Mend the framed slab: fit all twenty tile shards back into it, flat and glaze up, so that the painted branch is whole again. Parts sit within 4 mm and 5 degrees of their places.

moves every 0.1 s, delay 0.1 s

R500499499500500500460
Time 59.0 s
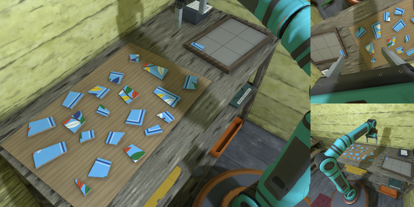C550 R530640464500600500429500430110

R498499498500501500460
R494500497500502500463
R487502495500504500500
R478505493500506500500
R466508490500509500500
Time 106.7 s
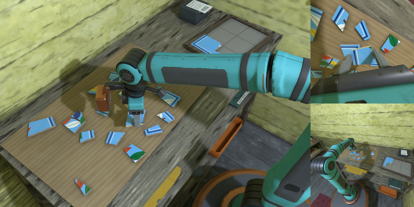C550 R487697405499600499508499400064

R548496572501487500500
R548497572501487500500
R548498573501487500500
R548498573501488499500
R548498573501488499500
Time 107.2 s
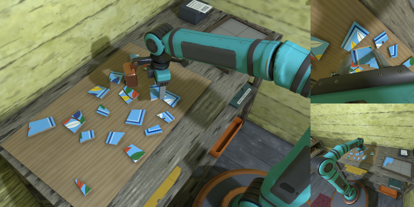C550 R506696435499600499526499404064

R548498572501487499500
R547500572501487499500
R547500572501487499500
R547501572501488499500
R548501572501487499500
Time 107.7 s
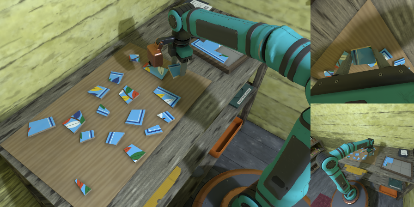C550 R527696468499600499545499411064

R548502572501487499500
R548502573501487500500
R547503573501488500500
R547504572501488499500
R547505572501488499500
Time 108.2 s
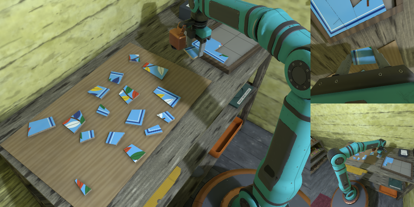C550 R544697495499600499559500419064

R546506571501487499500
R545508569501488499500
R543509565501488499500
R538510558501490500500
R533511550501491500500
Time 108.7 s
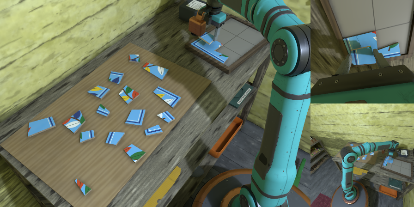C550 R563700524500600500572500431064

R525512539501493500500
R517511527501495499500
R510509516
R505506507
hold
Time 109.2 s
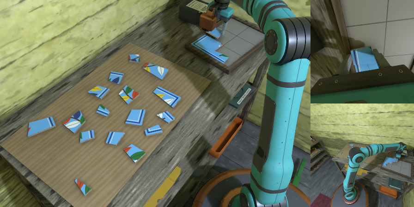C550 R573705540500600500579500438064

R501501500
hold
hold
hold
hold
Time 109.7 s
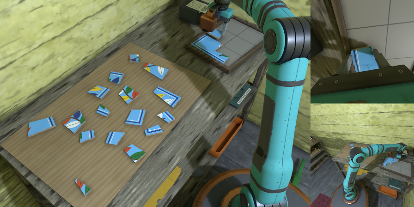C550 R573706541500600500579500438064

hold
hold
R499498497
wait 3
R499498499
hold
hold
R500500499
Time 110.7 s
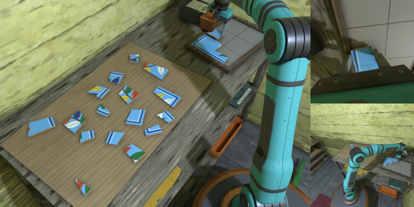C550 R573706541500600500579500438064

R500501499
R500503499
R500504499
R499504499
R498503499
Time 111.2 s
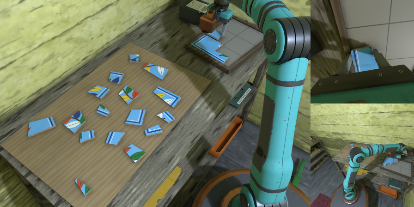C550 R573708541500600500579500438064

R497501499
R497500499
hold
hold
hold
R500499498500499500510
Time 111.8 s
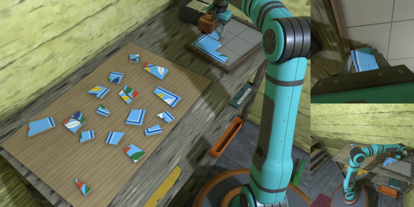C550 R572709541500600500579500438064

R500499498500499500506
hold
R500498499
R500497499
R500492499
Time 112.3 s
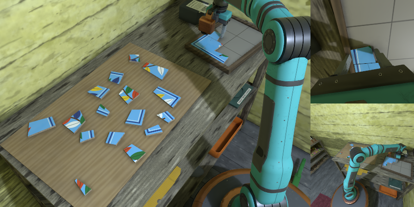C550 R572709541500600500579500439070

R500486499
R500481499
R500480499
R500485499
hold
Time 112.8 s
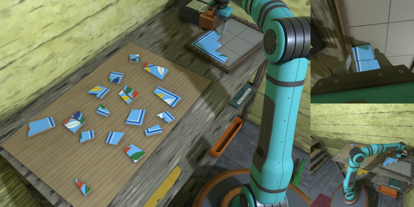C550 R572704541500600500579500439070

hold
hold
hold
R499495497500501500475
R498492494
R493487486500502500500
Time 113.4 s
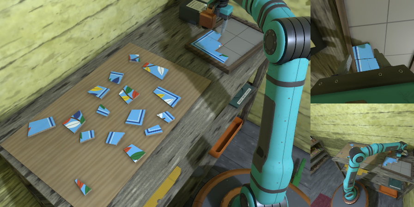C550 R572702541500600500579500439055

R489485477500502500500
R481484464500503500500
R476484452500505500500
R470486441500506500500
R466487434500507500500
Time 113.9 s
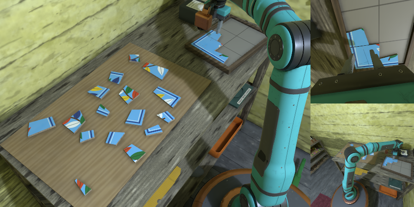C550 R565697528500600500576500435045

R464490430500507501500
R462492428500507501500
R462493427499507501500
R461494427499508500500
R461495426499508500500
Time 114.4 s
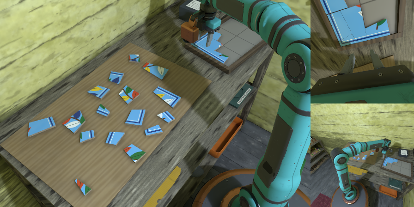C550 R550693499500600500569500428045

R461497426500508500500
R462498426500508501500
R462499426500508501500
R462499426499507501500
R461500426499507501500
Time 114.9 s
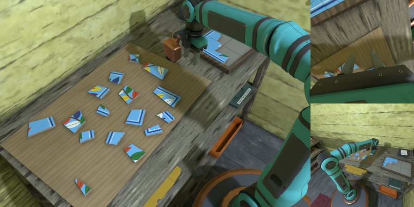C550 R534693469500600501560500420045

R461501426499507501500
R461503426499508501500
R462504426500508500500
R462505427500508500500
R462506427499507501500
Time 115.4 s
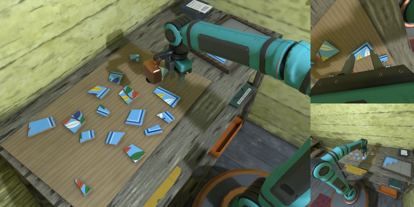C550 R519694438501600501551500414045

R462508428499507501500
R464510431499507501500
R466512435499507501500
R470514443499506501500
R474515452499505501500
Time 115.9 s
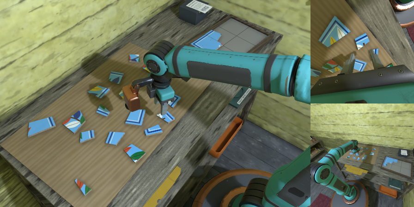C550 R504698410501600501542500409045

R481516465
R488515476499502501500
R493511487
R497507494
R499504498500501500500
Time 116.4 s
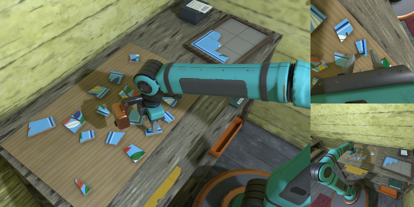C550 R497704398500600500538500408045

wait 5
R501499500
hold
R502500500
hold
R501499500
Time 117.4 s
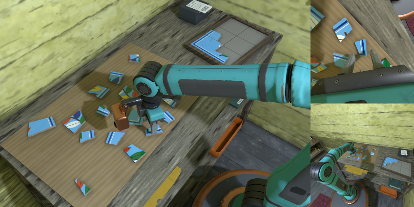C550 R497705397500600500537500407045

hold
hold
R501504500
R502508500
R502514500
R502516500
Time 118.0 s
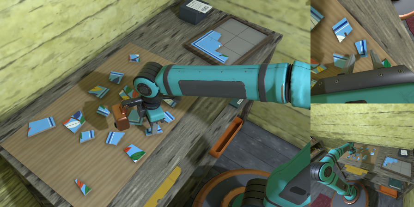C550 R497707398500600500537500407045

R501515499
R501511499
hold
hold
hold
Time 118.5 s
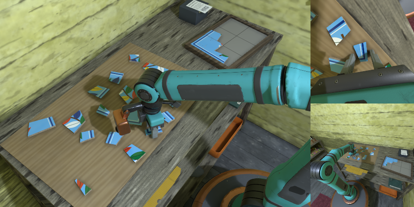C550 R498712397500600500537500407045

hold
R501499500500500500480
hold
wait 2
R500497500
R500493500500500500495
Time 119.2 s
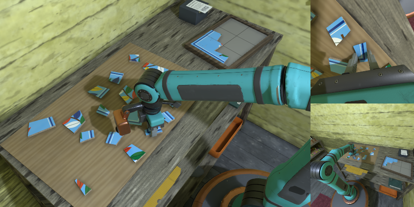C550 R498713398500600500537500407029

R501488500
R501484499
R501486499
R501491499
hold
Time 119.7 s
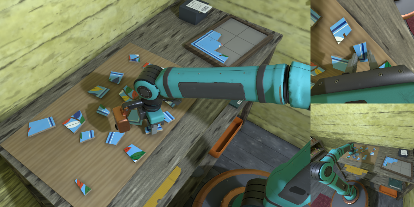C550 R498708397500600500537500407029

hold
R501498500
hold
hold
R501495501
R503491503500499500500
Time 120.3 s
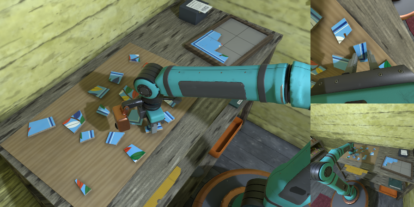C550 R498707398500600500537500407029

R510486509500498500500
R517483517500497500500
R528481529500496501500
R538481539500494500500
R547483549500492500500
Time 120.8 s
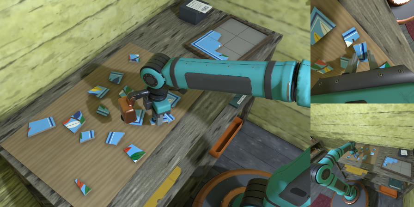C550 R504702404500600500541500409029

R552486555501491499500
R556489559501491499500
R558491561501491499500
R559494562501491499500
R559495562501490499500
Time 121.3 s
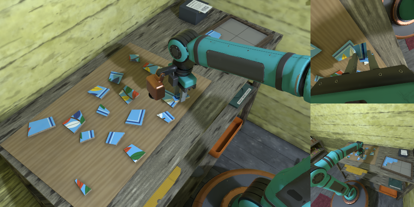C550 R525697428499600499552500415029

R559497562501490499500
R559498562501490499500
R559500562501490499500
R559502562501490499500
R559504562501491499500
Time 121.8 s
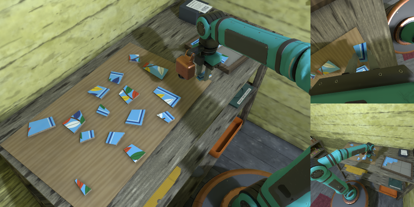C550 R549696454499600499564500423029

R559506561501491499500
R557508559501491499500
R554510556501491499500
R548512550501492499500
R540514543501493499500
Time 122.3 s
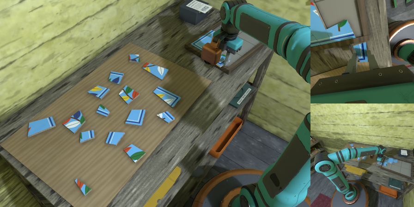C550 R572699479499600499573500432029

R530515532501495499500
R521515522
R512512512500498499500
R505508505
hold
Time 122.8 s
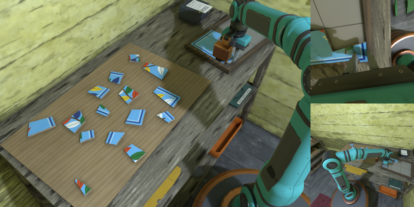C550 R582705490500600500577500437029

R500501500
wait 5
R500498498
hold
R499498498
R499499498
hold
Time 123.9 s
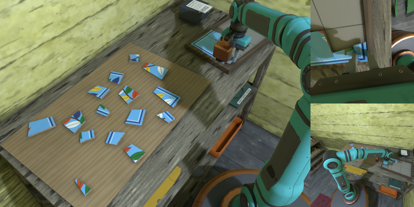C550 R582706490500600500578500437029

hold
hold
R500500499
R500502499
R500504498
R500505498
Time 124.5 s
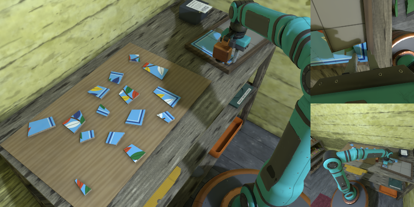C550 R582707490500600500578500437029

R499504497
R499503496
R499502496
R499501496
hold
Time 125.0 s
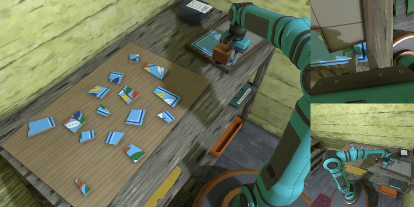C550 R582709489500600500578500437029

hold
hold
R500498499500500500510
R500498499500500500506
hold
hold
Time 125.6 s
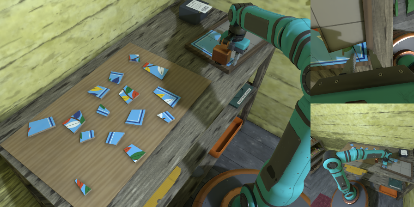C550 R581709489500600500578500437038

R500498499
R500493499
R500487499
R500482498
R500481498
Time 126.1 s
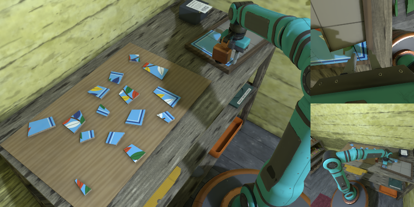C550 R581707489500600500578500437035

R500485499
hold
R500496499
hold
hold
R498495498501501500512
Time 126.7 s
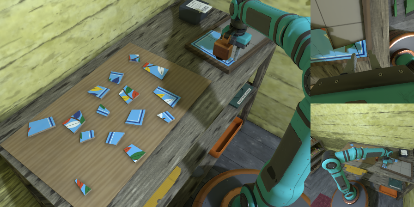C550 R581703489500600500578500437035

R496492496
R488487492500504500500
R479485487500507500500
R465484481500512500500
R454484475500515500500
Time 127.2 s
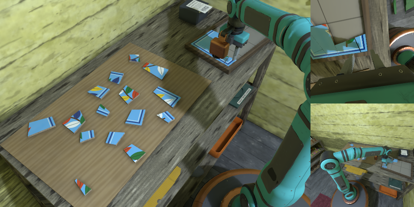C550 R575698486500600500573500431047

R443486469500519501500
R436487465500521501500
R431490462500522501500
R429492460500523501500
R428494459500524501500
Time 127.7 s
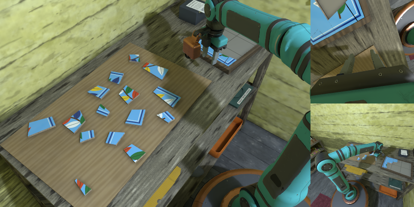C550 R552694474500600500552500415047

R427495459500524501500
R427496460500524501500
R427498460500524501500
R427499460500524501500
R427500460499524501500
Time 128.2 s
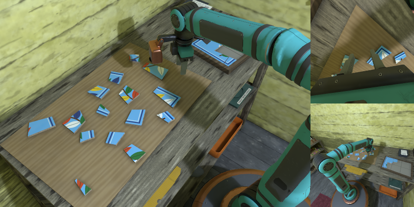C550 R523693457501600501520500402047

R426501460499524501500
R427502460500524501500
R427504460500524501500
R427505460500524501500
R427506461500524501500
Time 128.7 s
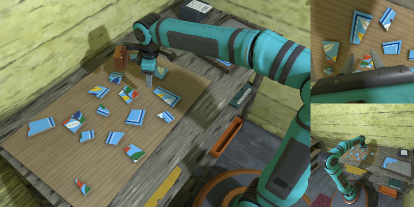C550 R492694441501600501485501401047

R428508461500523501500
R431511463499522501500
R436513465499521501500
R444515470499519501500
R453517474500516501500
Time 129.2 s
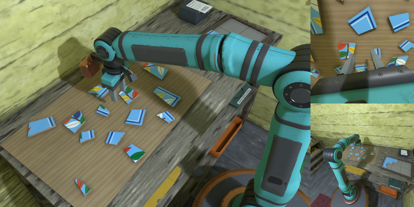C550 R464698425501600500455500411047

R466516481500512501500
R478516487
R489512493500504501500
R495508497
hold
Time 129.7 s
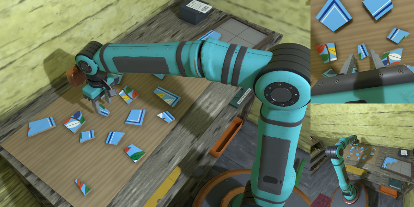C550 R452705419500600500443500418047

hold
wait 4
R502499501
R503499502
hold
hold
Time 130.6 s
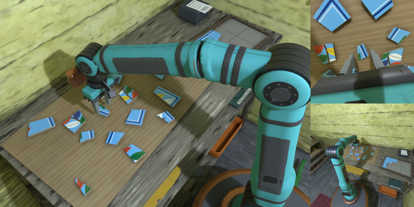C550 R452705419500600500442500418047

hold
hold
R501503500
R502508500
R502513500
R502516500
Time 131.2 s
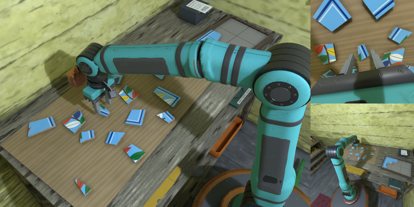C550 R452707419500600500442500418047

R501514500
R501510500
R501505500
hold
hold
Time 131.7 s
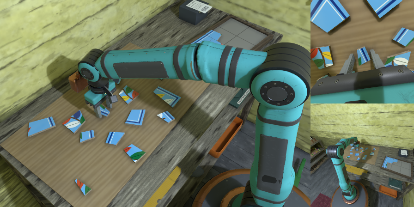C550 R452712419500600500442500418047

hold
R501499500500500500481
hold
hold
hold
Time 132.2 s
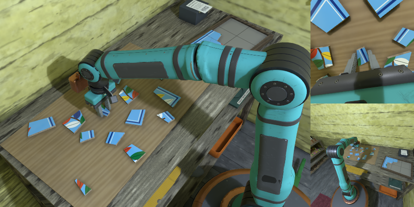C550 R452712419500600500442500418032

R501498500
R501494500500500500495
R501490500
R501486500
R501484500
R501487500
hold
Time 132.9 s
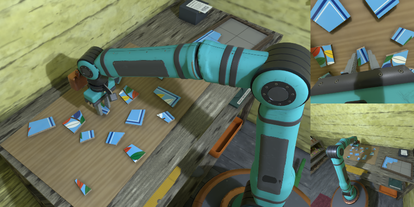C550 R452709419500600500442500418032

hold
hold
hold
R503495500
R506491502500499500500
R513487506500497500500
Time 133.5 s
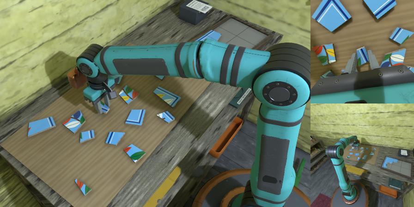C550 R452707419500600500442500418032

R522484512500495500500
R535483519500492500500
R547483526500489500500
R557484532500486500500
R564487536500484500500
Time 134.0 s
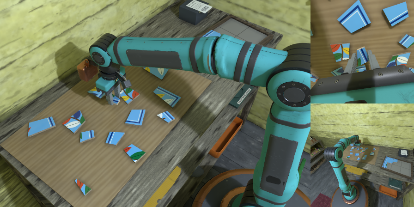C550 R464701426500600500451500413032

R569489539500483500500
R571491540500483499500
R573492541501483499500
R573493541501482499500
R573495541501482500500
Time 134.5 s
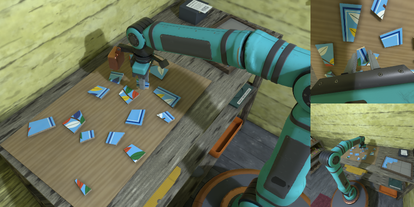C550 R492697443500600500474500404032

R573496541500482500500
R573497541500482499500
R573497541501482499500
R573498541501483499500
R573500541501483499500
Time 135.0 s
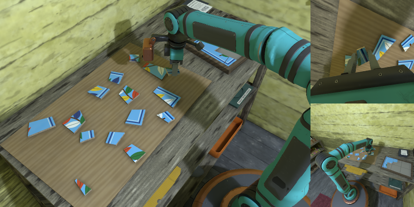C550 R522696460499600500500500400032

R573501541501482499500
R573502541501482499500
R572503541500482499500
R572504541500482499500
R572505541500482499500
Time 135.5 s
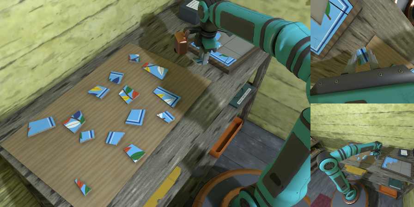C550 R552697478499600500525500403032

R572506540501483499500
R569507539501484499500
R565509536501485499500
R557511532500486498500
R549513527500488498500
